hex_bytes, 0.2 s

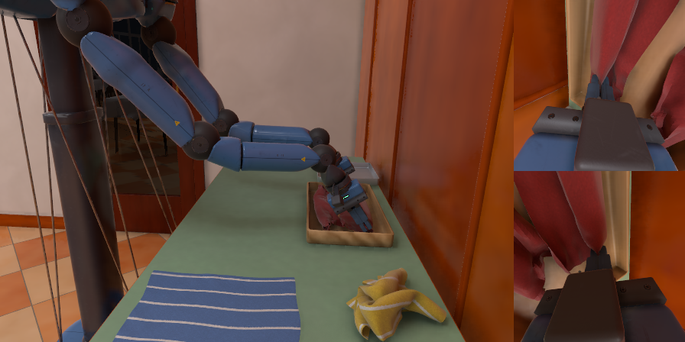R 293 441 935, 55 83 -7, 82 -56 -11, 4. L 323 442 1186, 56 83 -7, -82 56 11, 6. Base. Camera 468, 0 29 96, 100 1 0

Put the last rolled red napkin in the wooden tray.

7FF77079D800800800FFF8018B17877F48057FCEF0800800800
